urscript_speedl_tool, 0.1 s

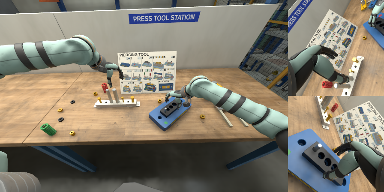R 152 436 394, 1 100 1, -65 0 76, 64, tips 13 1 104, 20 78 105, 6 78 105. L -147 284 416, 1 100 0, -49 0 -87, 66, tips 13 -1 105, 20 -79 106, 5 -80 105. Base. Camera 517, -2 68 73, 100 3 0

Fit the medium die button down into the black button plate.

speedl(in_tool([-0.072, -0.093, -0.176, 0.00, -0.01, 0.25]), a=5) # right
rq_move(51) # right
set_thumb([0.000, 0.000, 0.000]) # right
set_index([0.000, 0.000, 0.000]) # right
set_middle([0.000, 0.000, 0.000]) # right
speedl(in_tool([0.163, -0.167, 0.044, -0.06, -0.06, 0.09]), a=5) # left
rq_move(104) # left
set_thumb([-0.006, -0.053, -0.003]) # left
set_index([-0.001, 0.052, -0.009]) # left
set_middle([0.000, 0.053, -0.004]) # left
set_base([0.000, 0.000, 0.00])
